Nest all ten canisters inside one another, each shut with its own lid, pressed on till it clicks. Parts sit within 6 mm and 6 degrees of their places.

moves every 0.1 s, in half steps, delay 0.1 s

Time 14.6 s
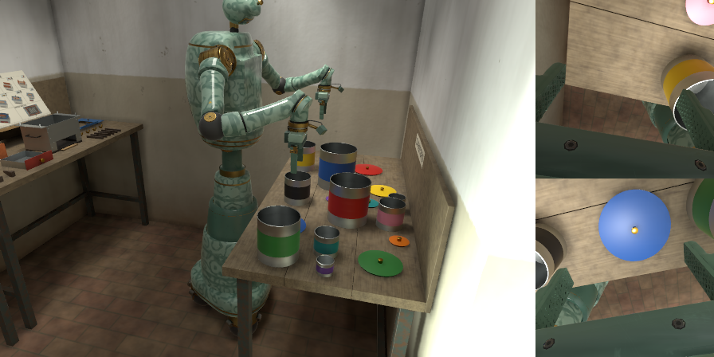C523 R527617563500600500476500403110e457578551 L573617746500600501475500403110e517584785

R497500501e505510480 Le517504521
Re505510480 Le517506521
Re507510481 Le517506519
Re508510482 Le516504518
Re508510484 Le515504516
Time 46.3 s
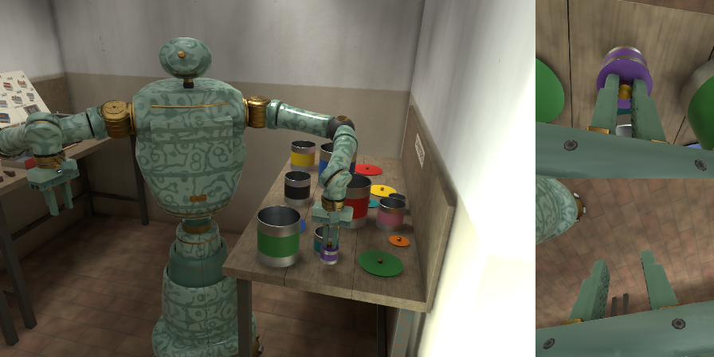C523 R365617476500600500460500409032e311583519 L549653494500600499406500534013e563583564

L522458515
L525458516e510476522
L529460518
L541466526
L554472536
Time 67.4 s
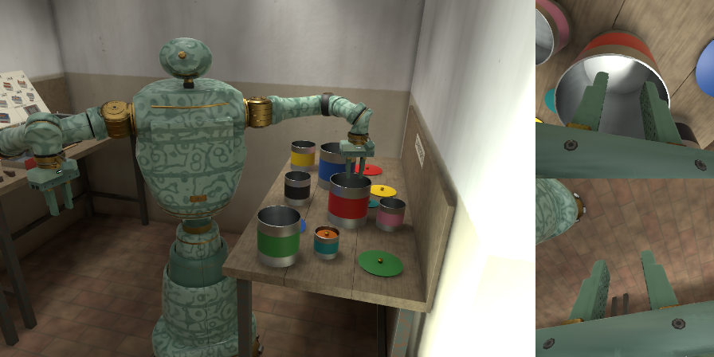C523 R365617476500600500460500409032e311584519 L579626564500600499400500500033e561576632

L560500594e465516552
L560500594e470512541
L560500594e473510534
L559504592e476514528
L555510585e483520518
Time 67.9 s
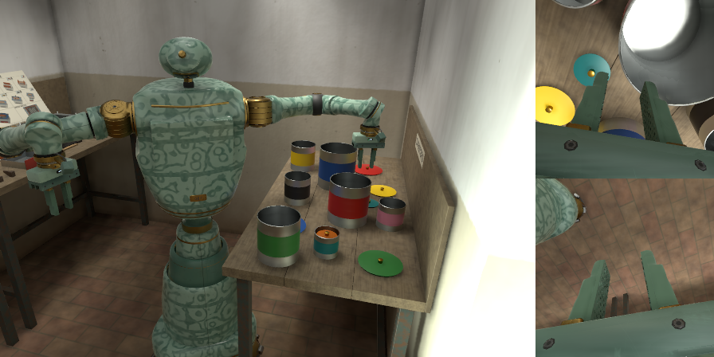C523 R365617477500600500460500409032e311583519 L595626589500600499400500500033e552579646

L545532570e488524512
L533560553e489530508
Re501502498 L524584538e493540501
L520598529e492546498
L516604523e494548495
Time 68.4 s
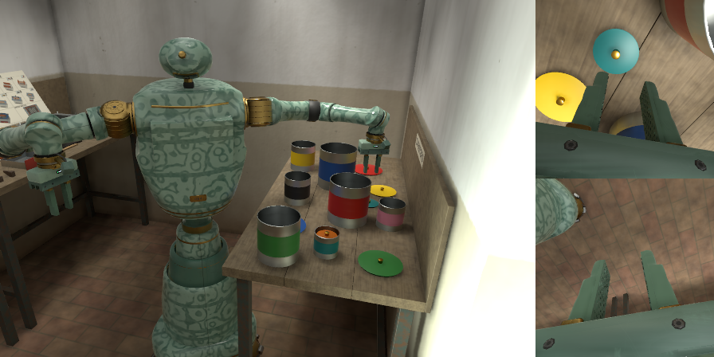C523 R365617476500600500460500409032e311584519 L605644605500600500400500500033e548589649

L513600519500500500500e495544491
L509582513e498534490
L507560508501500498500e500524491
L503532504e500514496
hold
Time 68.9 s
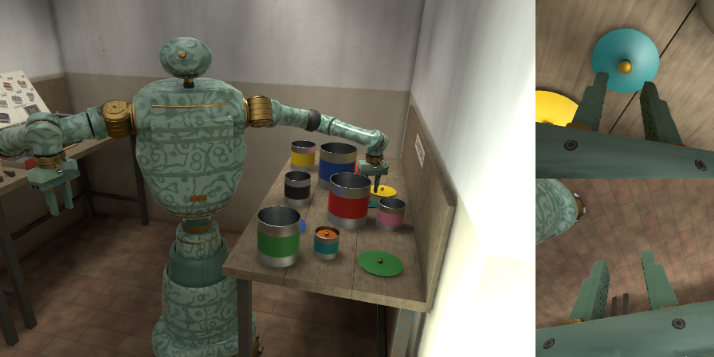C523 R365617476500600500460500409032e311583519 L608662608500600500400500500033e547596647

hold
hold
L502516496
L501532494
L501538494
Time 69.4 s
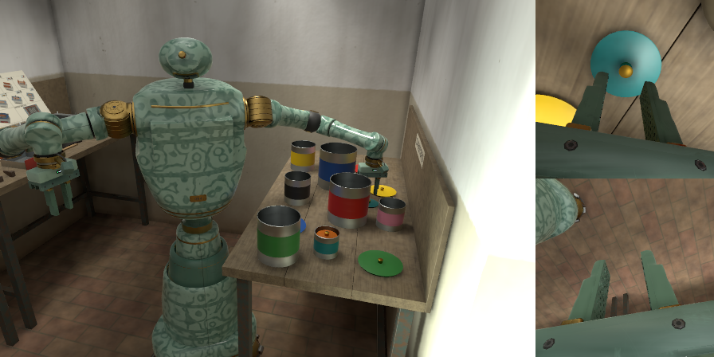C523 R365617476500600500460500409032e311584519 L608666607501600500400501500033e547598646

L499538497
L500530500e502516492
L500520500e498514495
L500510500
hold
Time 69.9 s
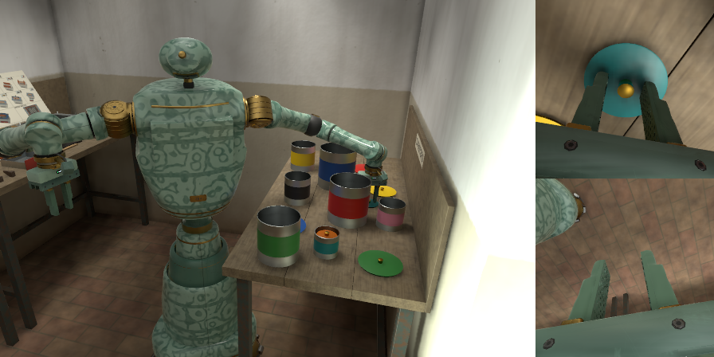C523 R365617476500600500460500409032e311584519 L608673607501600500400501500033e548601644

hold
L500500500500500500467
hold
hold
hold
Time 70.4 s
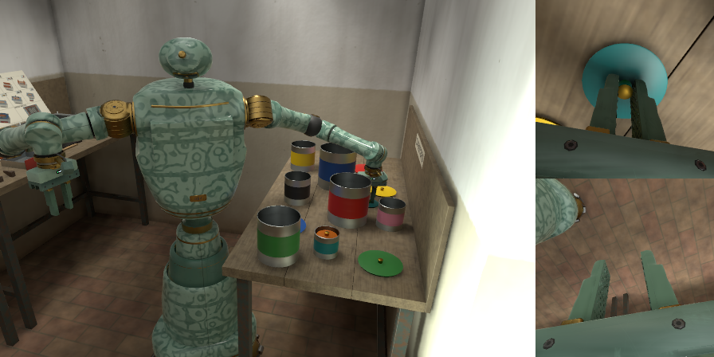C523 R365617476500600500460500409032e311583519 L608673607501600500400501500013e548601644

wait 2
L498472499499500502500
L495442496499498502500
L492414489e499466515
L490396484500496500500e503462512
L489388481501494503500e504456511
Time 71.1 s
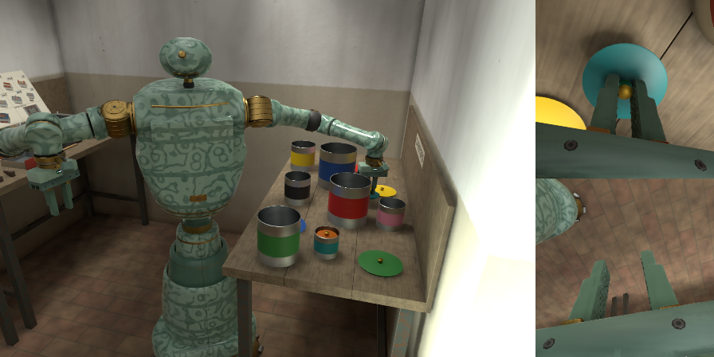C523 R365617476500600500460500409032e311583519 L607660605500600500400500499013e548596646

L487388481501494503500e509456504
L486388478500496500500e509454504
Re500496500 L484394473500494500500e509450500
L474418461499490502500e511456494
L464446445499488502500e514464489
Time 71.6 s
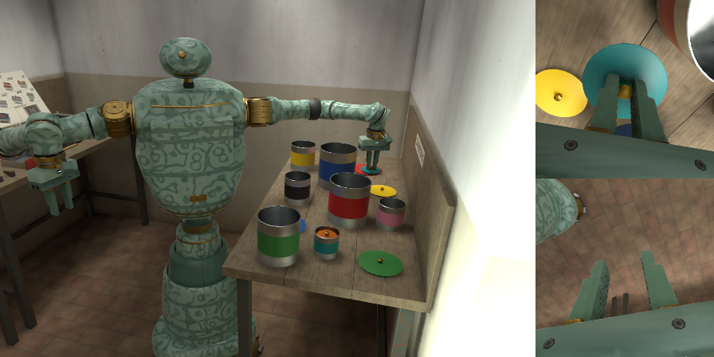C523 R365617476500600500460500409032e311583519 L602630598500600500400500492013e550582648

L453474425500484500500e517476483
L443492409500478500500e523480473
L438498402499476502500e530480463
L436498401499478502500e533484458
L438500402497478501500
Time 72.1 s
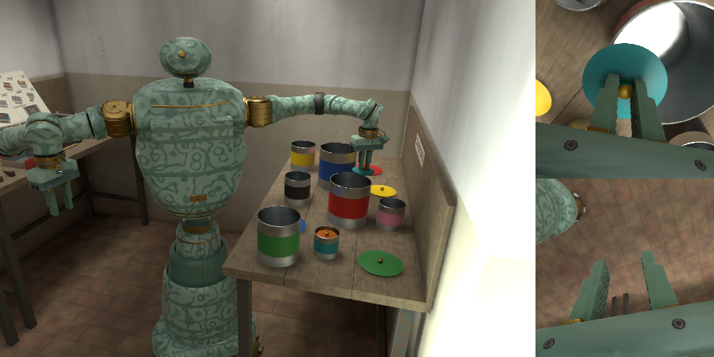C523 R365617476500600500460500409032e311583519 L589626578500600500403500475013e554577643

L438500402497476501500
L438500402499476502500
L436500401499478502500
L437504404498478499500e533506420
L438514407498478499500
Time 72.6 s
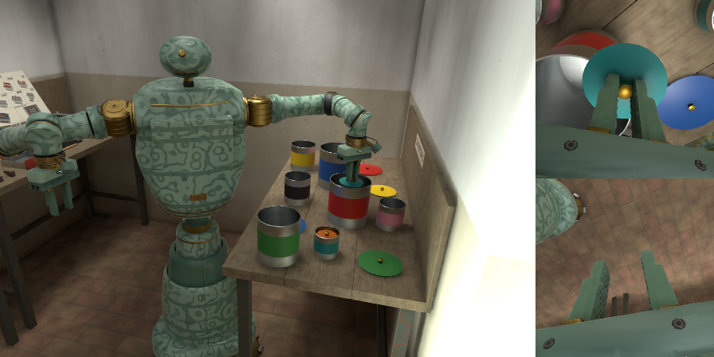C523 R365617476500600500460500409032e311583520 L572627552500600500410500456013e564574627

L444534412497478501500
L450554419497480501500
L451568426497482501500
L454570432500484500500
L463558443500486500500
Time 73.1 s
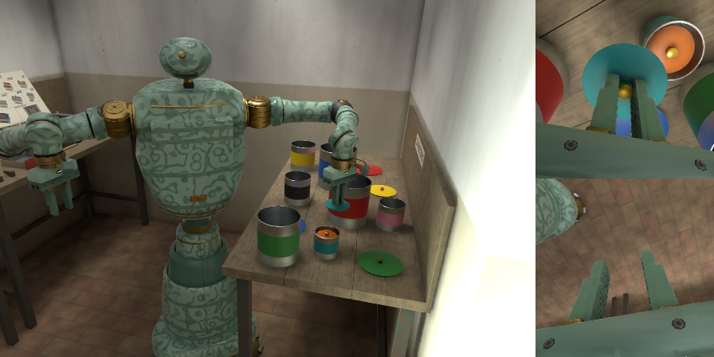C523 R365617476500600500460500409032e311583519 L557639530499600500420500440013e570577604

L473544459498490499500
L488522479
L498506495
hold
hold
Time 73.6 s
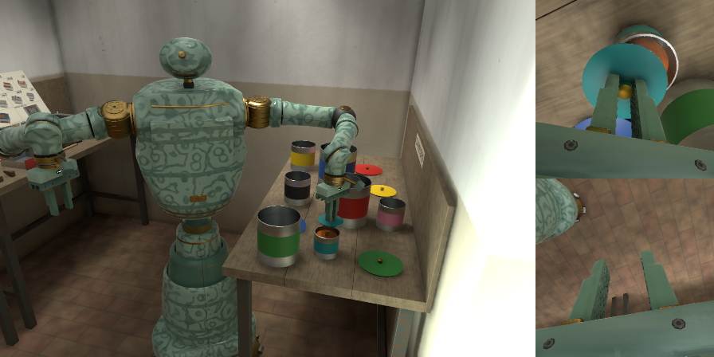C523 R365617476500600500460500409032e311583519 L553647523500600500424500436013e570581593

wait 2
L491508487
L481516474503500499500
L484524477
L493528488
L496528498
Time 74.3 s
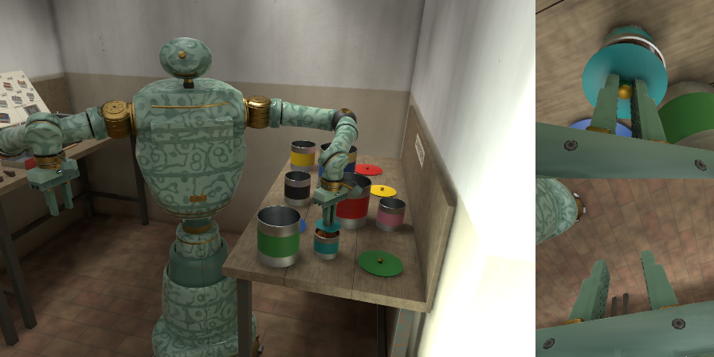C523 R365618476500600500460500409032e311583519 L550650519500600501423501436013e570583587

L499524502
L500520500
L500518500
L499522502
L499528502
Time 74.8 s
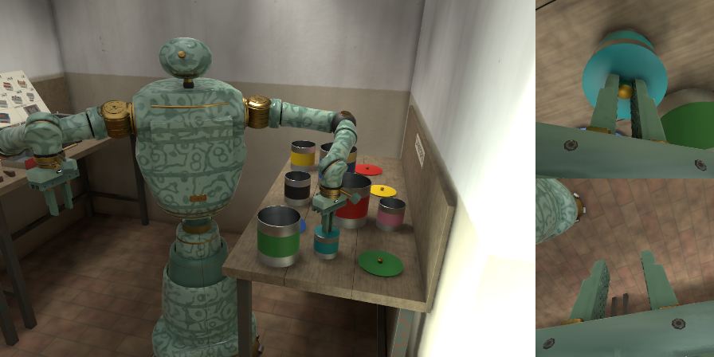C523 R365617477500600500460500409032e311583519 L550655519500600500424501436013e569584586

L499530502
hold
hold
L507498503500500500500
L515470505
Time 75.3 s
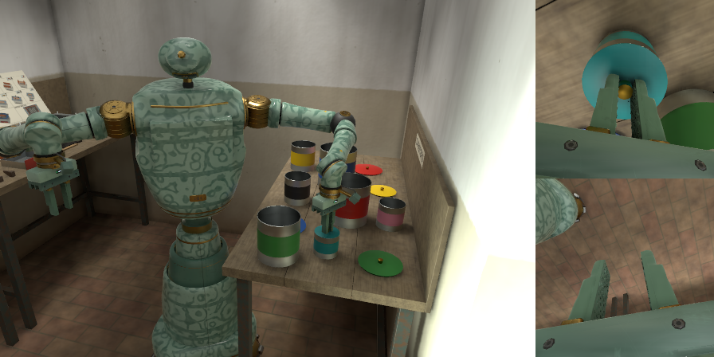C523 R365618477500600500460500409032e311583519 L550655519501600500423501436013e569584587

L528452506
L535452514
L545460517
L554466517
L557468520
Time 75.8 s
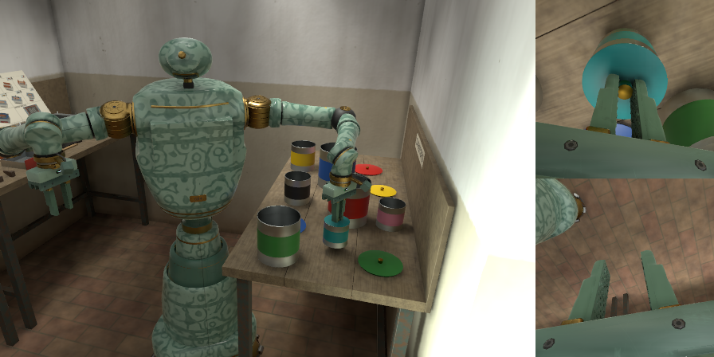C523 R365617476500600500460500409032e311583519 L559646521500600500423500436013e570581592

L555468524
L556468526
L554468525
L553468527
L552468531
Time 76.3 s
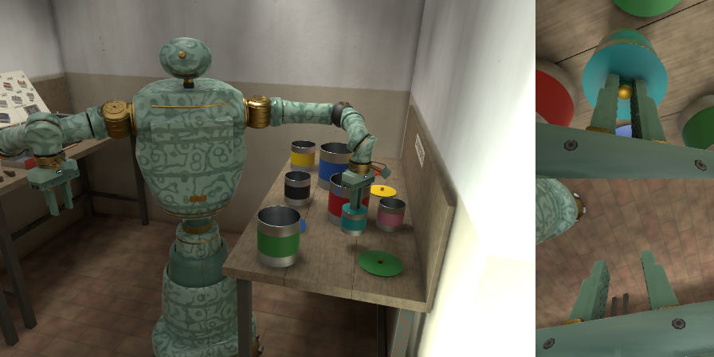C523 R365617476500600500460500409032e311583519 L574638527500600500423500436013e570578599

L550468535
L550470535
L549470536
L549470541
L552472549
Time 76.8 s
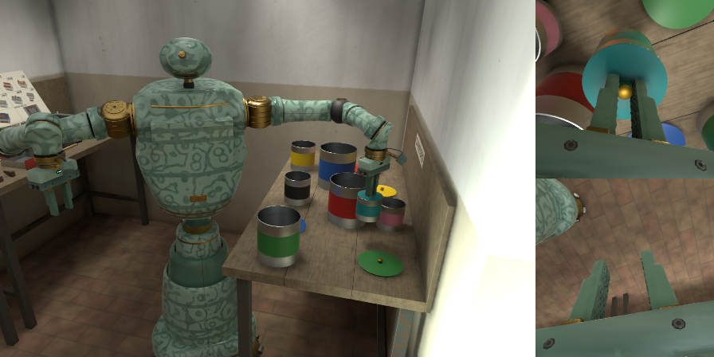C523 R365617476500600500460500409032e311583519 L587630536500600500423500436013e570576606

L556478555
L558484565
L560490570
L550492563
L534494549
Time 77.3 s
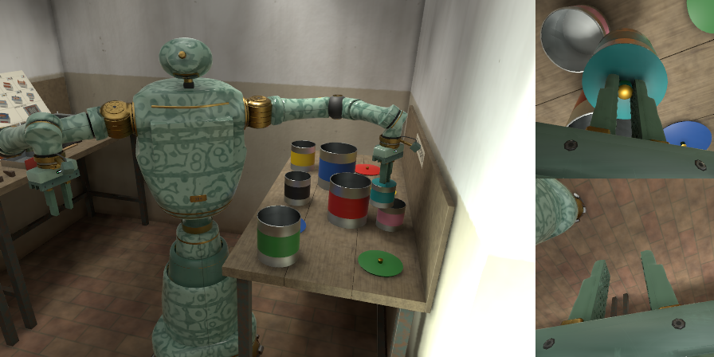C523 R365617476500600500460500409032e311583519 L603625552500600499423500436013e568575615

L517496526
L505498509
hold
hold
L520500514
L538504527
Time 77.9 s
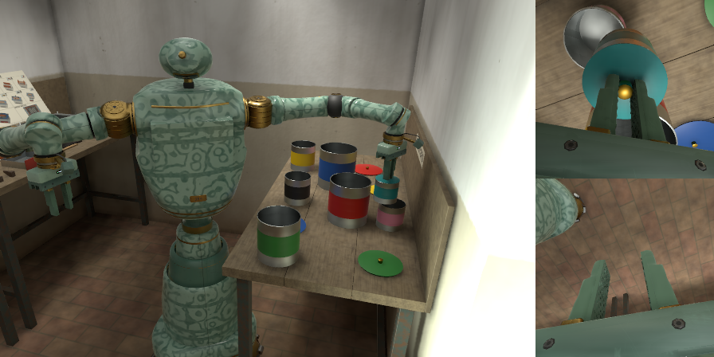C523 R365617476500600500460500409032e311583519 L606625557501600500423500436013e567574619

L545512532502498501500
L538518527
L524524515
L510526507
L501526503
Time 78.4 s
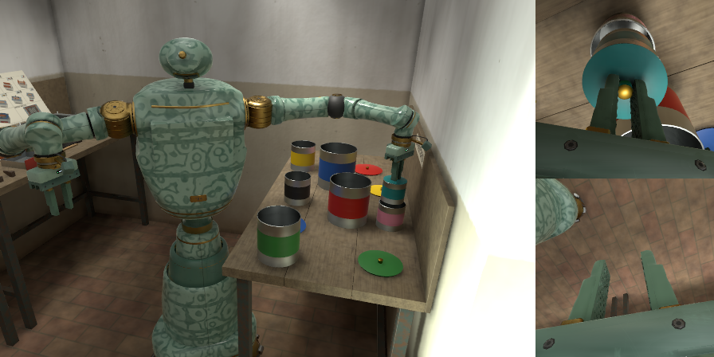C523 R365617476500600500460500409032e311583519 L616629563500600500424500435013e567574617

L499526502
L499524502
L500524500
L500530500
L498532499
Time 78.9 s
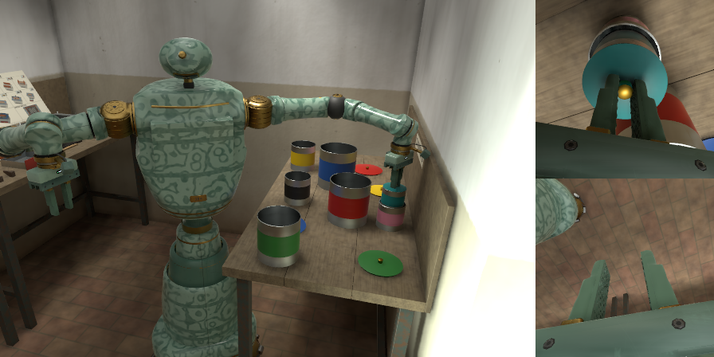C523 R365617476500600500460500409032e311583519 L616637563500600500424501435013e567575617

L497534501
L499534502
L500534500
L500534500
L499534502
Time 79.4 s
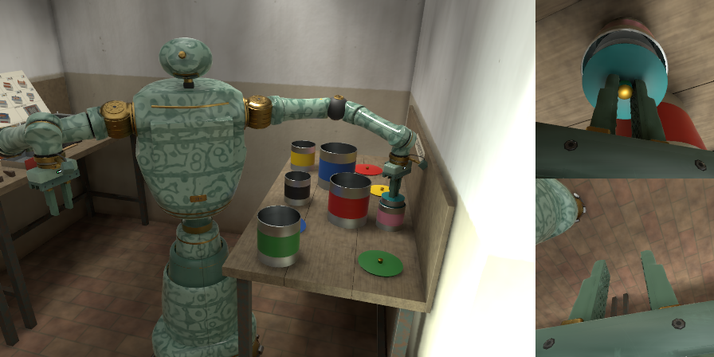C523 R365617476500600500460500409032e311583519 L616646563500600500424500435013e568576616

L499532502
L500528500
L500522500
L500512500
L499502502
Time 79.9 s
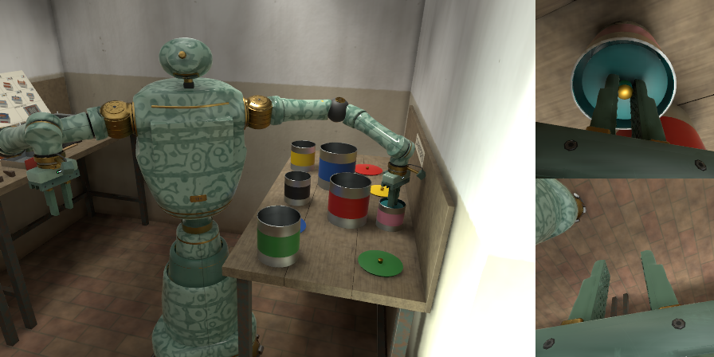C523 R365617476500600500460500409032e311583519 L616655563500600500424501435013e568577613

hold
L499500502500502500500
hold
L499500502500500500500
hold
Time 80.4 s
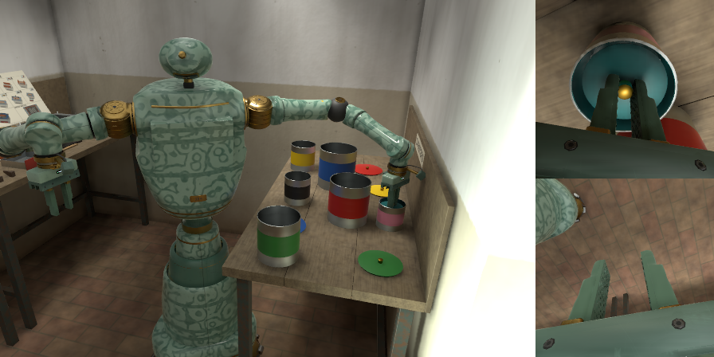C523 R365617476500600500460500409032e311583519 L616655563500600500424500435013e568577614

hold
L500498500
L500496500
hold
L501496498500500500510
L500498500500500500506
L500496500
L501480503
L500458504499502502500
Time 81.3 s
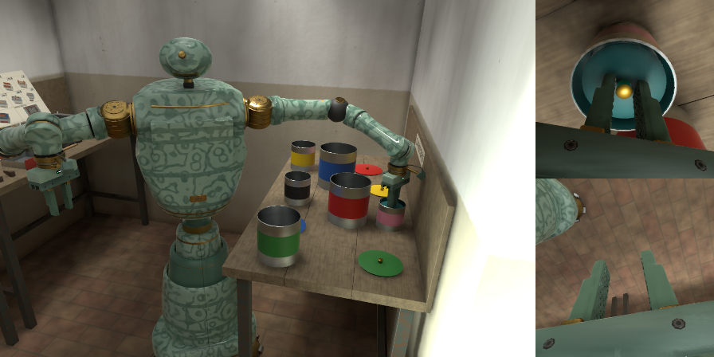C523 R365617476500600500460500409032e311583519 L616655563500600500424500435019e568577614

L499438515501506503500
L500426529500510500514
L501428554500518500500e486488549
L504436572500524500500
L505442580502528501500
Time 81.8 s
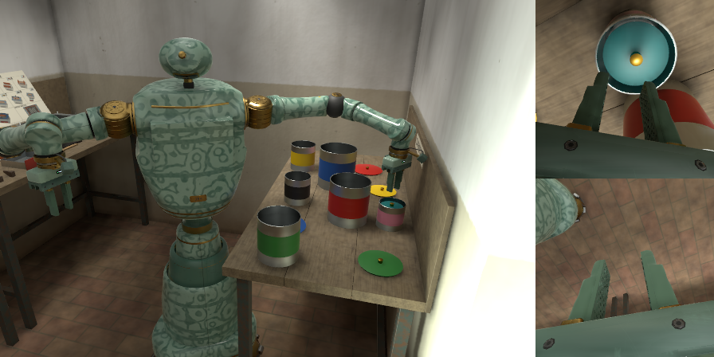C523 R365617476500600500460500409032e311583519 L616639570500600500419500442033e566574621

L504446577502528501500
L504458562500522500500
L503470546500516500500
L502484525
hold
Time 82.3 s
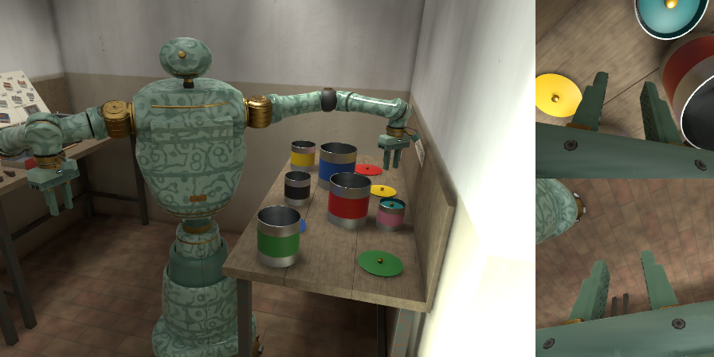C523 R365617476500600500460500409032e311583519 L617626587500600500408500460033e561571633

hold
hold
hold
B500500501
B500501508
B501502521
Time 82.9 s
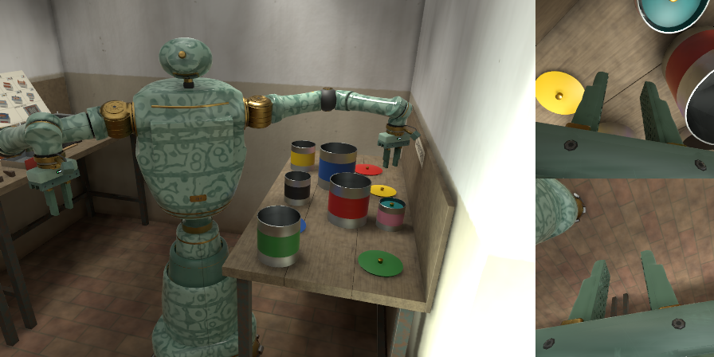C523 R365617476500600500460500408032e311583519 L618626588500600500408500461033e560571633

B502502536
B502503549
B502504560
B502505568
B503506573
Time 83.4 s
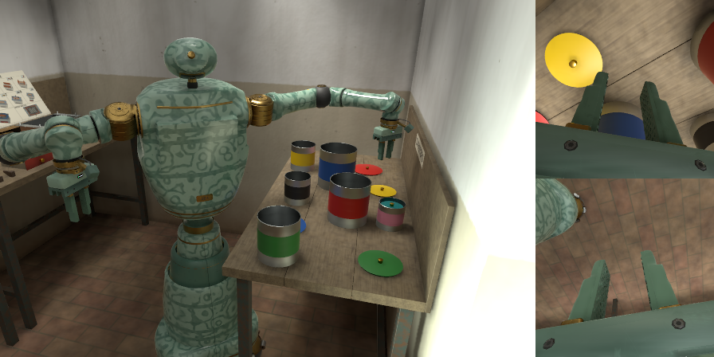C523 R384618468500600500473500404032e324583503 L618626614500600500414500448033e555571651

B503506574
B503505572
B502505566
B502505558
B502504547
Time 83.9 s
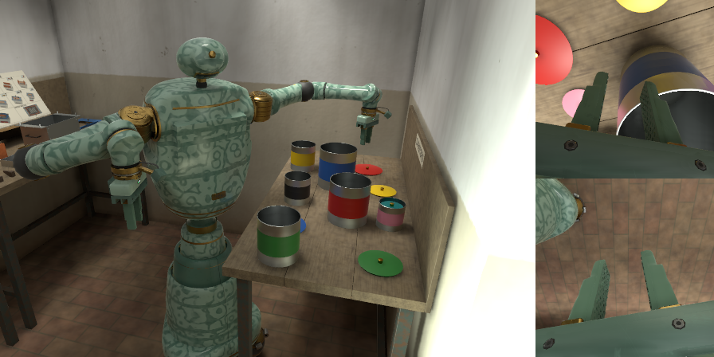C523 R422617460500600500499500400032e355583478 L609626663500600500431500428033e539571682

B501502533
B501501518
hold
hold
hold
